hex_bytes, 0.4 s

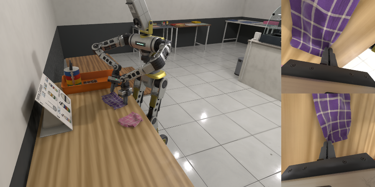R -257 731 1406, -23 89 -39, -70 -43 -57, 2. L -123 746 1224, -2 100 -2, 69 3 72, 2. Base. Camera 760, 0 48 88, 100 0 0

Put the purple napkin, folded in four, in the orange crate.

80880A7EF8577F1806F738027F07E682081680FFFF800800800
